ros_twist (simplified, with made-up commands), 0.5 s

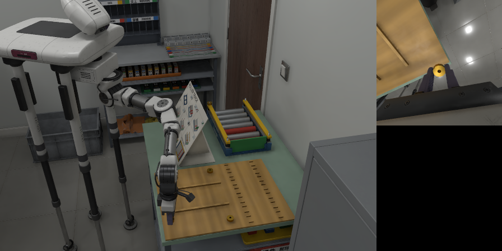R 720 -453 94, 0 0 -100, 27 -96 0, 27. Base. Camera 1137 -1371 1169, -29 79 -54, 94 33 -2

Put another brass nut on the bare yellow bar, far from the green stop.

twist: {linear: {x: 0.000, y: 0.000, z: 0.012}, angular: {x: 0.00, y: 0.00, z: 0.00}}
gripper: {position: 0.019}
cmd_vel: {linear: {x: -0.001, y: 0.001}, angular: {z: 0.000}}
